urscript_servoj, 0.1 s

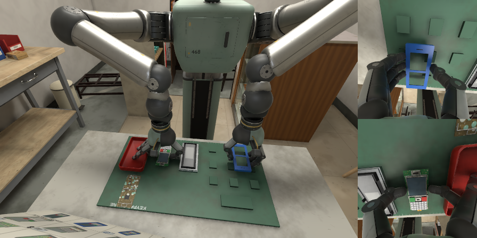R joints 105 34 -118 114 -68 4 -99, 468 -164 11, -1 0 -100, -8 -100 0, 42, tips 0 -31 129, 23 102 129, 0 29 131, -23 100 131. L joints 118 18 -128 111 -56 14 -96, 483 108 45, 0 3 -100, -7 -100 -3, 49, tips 0 36 145, 23 -32 147, 0 -32 147, -23 -31 147. Torso joints 711. Base. Camera 917 -84 543, -79 -4 -62, -5 100 0
servoj([1.8253, 0.5983, -2.0521, 1.9820, -1.1785, 0.0685, -1.7207]) # right
rq_move(169) # right
set_thumb([0.000, -0.031, 0.129]) # right
set_index([0.023, 0.102, 0.129]) # right
set_middle([0.000, 0.029, 0.131]) # right
set_ring([-0.023, 0.100, 0.131]) # right
servoj([2.0517, 0.3226, -2.2418, 1.9334, -0.9818, 0.2494, -1.6788]) # left
rq_move(155) # left
set_thumb([0.000, 0.036, 0.145]) # left
set_index([0.023, -0.032, 0.147]) # left
set_middle([0.000, -0.032, 0.147]) # left
set_ring([-0.023, -0.031, 0.147]) # left
set_torso([0.711])
set_base([0.000, 0.000, 0.0000])

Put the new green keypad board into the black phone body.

servoj([1.8256, 0.5996, -2.0524, 1.9815, -1.1783, 0.0686, -1.7227]) # right
rq_move(176) # right
set_thumb([0.000, -0.030, 0.129]) # right
set_middle([0.000, 0.028, 0.131]) # right
set_ring([-0.023, 0.103, 0.129]) # right
rq_move(186) # left
set_thumb([0.000, 0.028, 0.144]) # left
set_index([0.023, -0.028, 0.147]) # left
set_middle([0.000, -0.027, 0.146]) # left
set_ring([-0.023, -0.027, 0.146]) # left
